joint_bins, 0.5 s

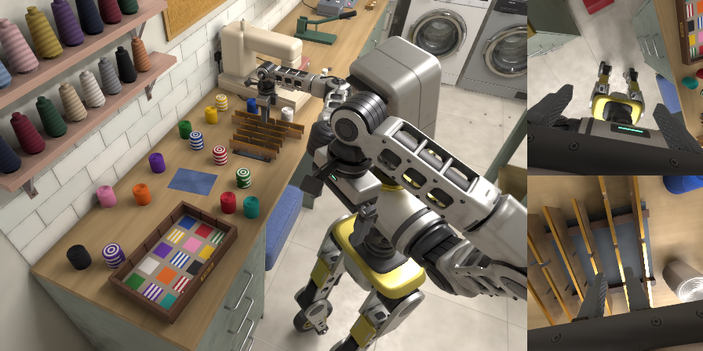R joints 98 138 -97 78 -96 88 -11, -27 -694 88, 0 0 -100, -75 -66 0, 25. L joints 157 26 -102 93 -29 106 -111, 267 83 482, 0 0 -100, 0 -100 0, 110. Torso joints 469. Base. Camera 582 379 993, -34 -61 -71, -88 48 1

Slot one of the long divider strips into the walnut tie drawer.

145 125 104 113 120 112 121 59 128 128 128 128 128 128 128 255 128 128 128 128
